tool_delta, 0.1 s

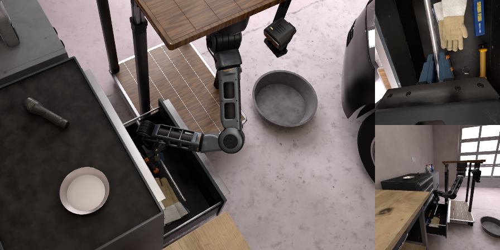R -25 1659 672, 27 95 -18, -85 14 -51, 12. Camera 1984, 5 89 46, 100 -6 0

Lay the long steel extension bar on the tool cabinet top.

R507505478497500499488
